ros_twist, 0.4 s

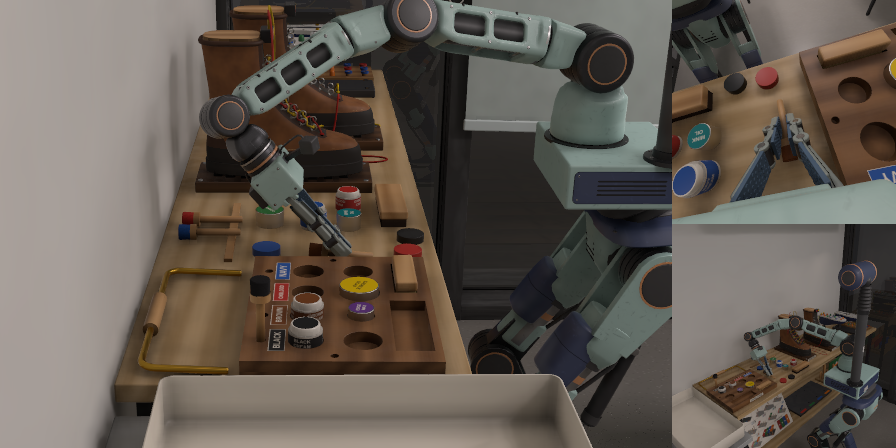R 485 237 26, -64 1 -77, 2 100 0, 10. Base. Camera 536 1825 687, -3 -93 -37, -100 3 1

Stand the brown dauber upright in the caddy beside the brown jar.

twist: {linear: {x: 0.002, y: 0.006, z: 0.056}, angular: {x: 0.00, y: -0.02, z: 0.00}}
gripper: {position: 0.000}
cmd_vel: {linear: {x: 0.000, y: 0.000}, angular: {z: 0.000}}
